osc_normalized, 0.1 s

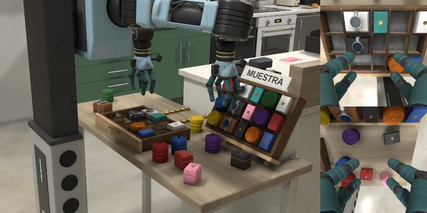R 383 -256 229, 0 0 -100, 1 -100 0, 44, tips 19 -30 131, 19 30 131, -19 30 131, -19 -30 131. L 304 129 185, 0 1 -100, -1 -100 -1, 60, tips 19 38 131, 19 -38 131, -19 -38 131, -19 38 132. Base. Camera -554 -1282 662, 53 79 -32, 83 -55 1

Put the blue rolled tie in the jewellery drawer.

[0.001, -0.003, -0.002, 0.000, 0.000, 0.000, 0.22, 0.000, 0.000, 0.000, 0.000, 0.000, 0.000, 0.000, 0.000, 0.000, 0.000, 0.000, 0.000, 0.001, -0.162, -0.045, 0.000, 0.000, 0.000, 0.39, 0.000, -0.017, 0.000, 0.000, 0.016, 0.000, 0.000, 0.016, 0.000, 0.000, -0.016, 0.000, 0.000, 0.000, 0.000]
